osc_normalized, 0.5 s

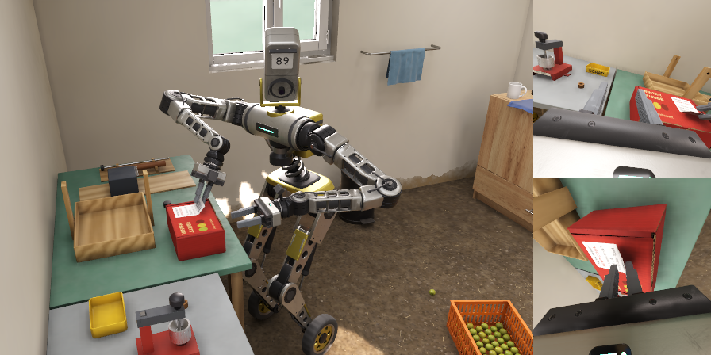R 444 6 111, 57 11 -82, -79 36 -50, 14. L 481 253 154, 92 -38 -5, -38 -92 2, 50. Base. Camera 1307 1242 909, -62 -65 -43, -72 70 -1

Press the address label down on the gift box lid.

[-0.084, 0.039, 0.160, 0.000, 0.000, 0.000, 0.74, 0.000, 0.000, 0.000, 0.000, 0.000, 0.000, 0.09, 0.000, 0.000, 0.000]
